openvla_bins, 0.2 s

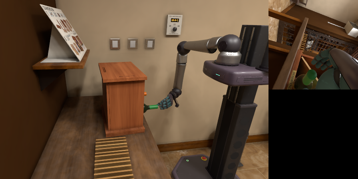R 185 123 1264, -92 35 -17, 24 16 -96, 60, tips 15 10 124, 20 86 125, 4 84 125, -12 86 122, -27 85 109. Base. Camera 631, 2 -93 -37

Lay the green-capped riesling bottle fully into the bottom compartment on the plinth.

120 130 137 126 128 132 126 128 139 127 128 125 128 128 126 128 128 128 128 128 128 128 128 128 128
